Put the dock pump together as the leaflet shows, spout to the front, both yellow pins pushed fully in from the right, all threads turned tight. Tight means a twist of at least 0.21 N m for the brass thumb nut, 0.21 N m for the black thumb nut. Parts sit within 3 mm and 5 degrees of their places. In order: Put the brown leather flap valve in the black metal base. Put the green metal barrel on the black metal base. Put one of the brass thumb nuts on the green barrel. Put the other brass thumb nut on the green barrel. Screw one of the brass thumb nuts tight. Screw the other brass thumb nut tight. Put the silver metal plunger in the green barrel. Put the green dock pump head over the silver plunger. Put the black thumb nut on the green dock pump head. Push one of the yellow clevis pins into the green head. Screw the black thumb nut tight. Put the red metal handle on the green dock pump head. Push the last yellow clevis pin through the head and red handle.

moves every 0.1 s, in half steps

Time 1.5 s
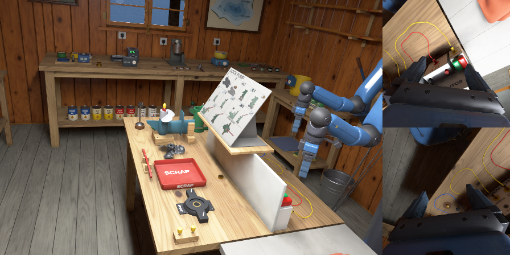C524 R660655626500600500456500410094e737615636 L628651506500600500456500410094e698618534

L500500500500500500461
R499484498498500508500 L506510520501502502500
R494460499498500518500 L514524551503504505460
R493438500495500529500 L522536577504506507500
R493424500495500537500 L527544592504506509462
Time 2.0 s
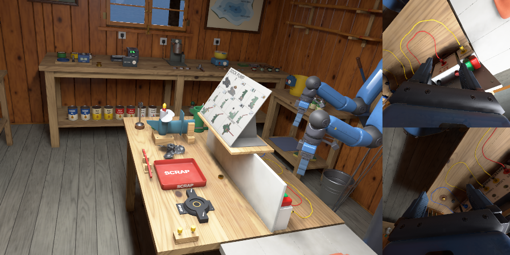C524 R658645626483599498457490410094e741616637 L631657518496600502453500412058e705620538

R496428501497500535500 L527548599505506511500
R496444501497500528500 L527548599507508510500
R494466499497500517500 L526550598507508510500
L525550599507508510500
R497498499 L525550599508508509500
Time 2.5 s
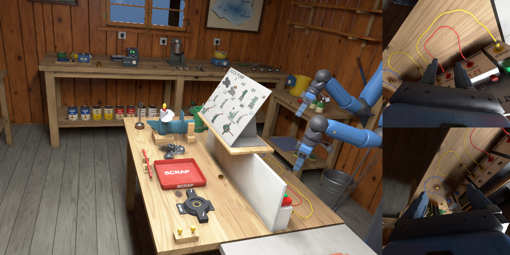C524 R657634626466594495459481411094e746618638 L639671546487599508446500416042e724622544

R500500500 L526550598508508509500
L527548599507508510500
L526546600507506510500
L526548600508506509500
L526548600508508509500
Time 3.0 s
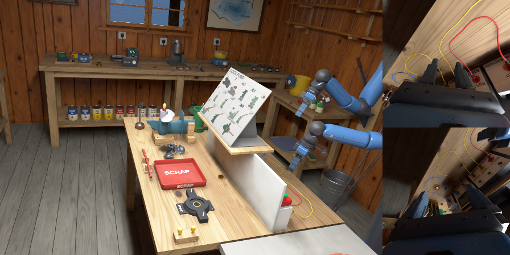C524 R658634626466594495459481411094e746618638 L646685573480597515441500419042e734622542

L526546600508508509500
L525546603507508507500
L525542603507508507500
L522534605506508506500
L520524595505506504500
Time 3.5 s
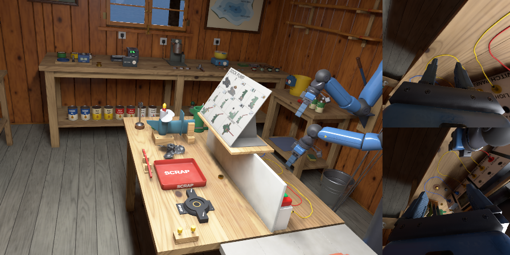C524 R657634626466594496459481411094e746618638 L653696601475594521435500424042e730622541

L513516578504506502500
L507508551
L503500522
L502500503500500500500
L499498498
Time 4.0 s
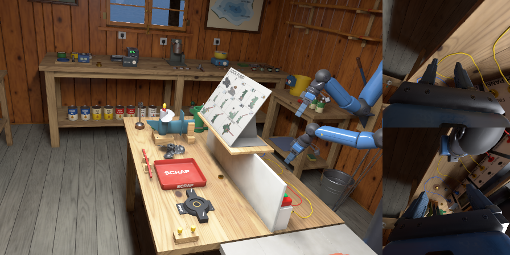C524 R657634626466594495459481411094e746618638 L655698610474594523434500425042e726622544

hold
B501498501
B505493505
B510485511
B515478517
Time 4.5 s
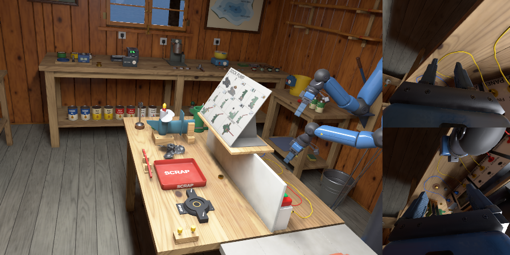C524 R656634628466594495461481410094e745618641 L653697612474594523436500424042e726622547

B519471521
B524465526
B528460530
B531456533
B533452537
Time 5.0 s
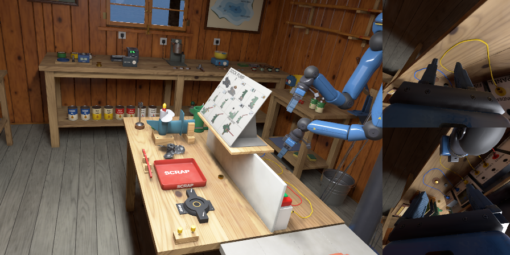C524 R647634642467594491471481406094e735618662 L646697625472594519444500417042e726622567

B535449539
B538447541
B539445542
B540444543
B539445543
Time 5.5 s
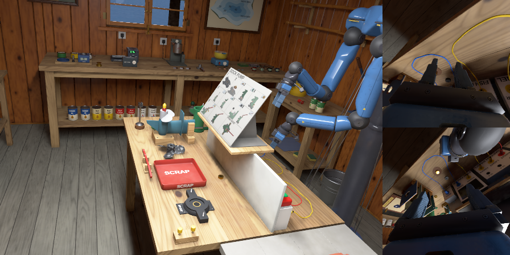C524 R632634658469594486487481403094e716618692 L634697642469594514459500409042e723622596

B539446542
B537447540
B535450538
B532454535
B528459532
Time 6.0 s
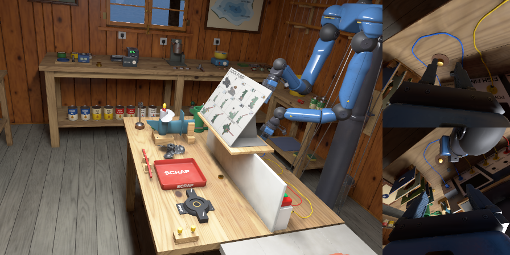C524 R616634671472594481501481402094e693618717 L620697655467594509472500404042e714622623

B524464528
B521469523
B517476518
B512483513
B507489508
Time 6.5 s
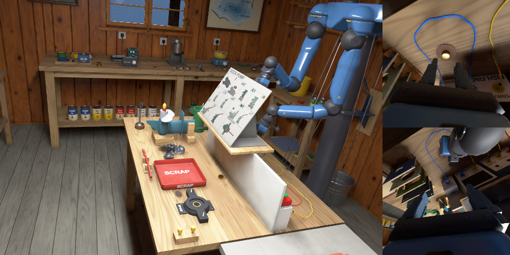C524 R607634676473594479509481402094e680618729 L613697661467594507480500402042e708622638

hold
hold
R506498501499502498500 L503500498 B500500500
R507504517487510492500 L496518501
R508512541473520482500 L486536507500502500500
